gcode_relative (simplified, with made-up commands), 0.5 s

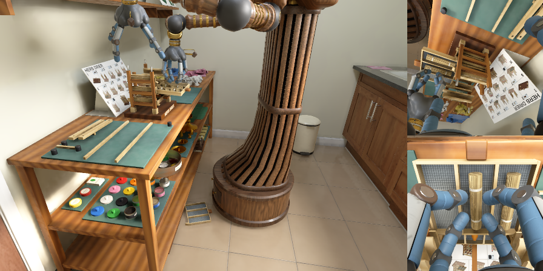R 539 135 997, 5 -1 -100, 84 54 4, 37, tips 0 -29 178, 28 1 178, 0 28 178, -27 -1 178. L 675 405 1181, 5 -25 -97, 56 81 -18, 180, tips 0 100 179, 146 0 157, 0 -99 179, -145 0 158. Base. Camera 427 1475 1302, -3 -90 -44, -100 4 0

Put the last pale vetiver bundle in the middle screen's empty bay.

T1 G91 G1 X-28.8 Y-94.7 Z15.3 A0.0 B0.0 C0.0 S38.8
T1 M100 (index) 0.2 -1.2 0.7
T1 M100 (middle) -0.4 1.1 0.5
T1 M100 (ring) -1.0 1.0 0.1
T2 G91 G1 X0.1 Y-0.7 Z0.2 A0.0 B0.0 C0.0 S179.8
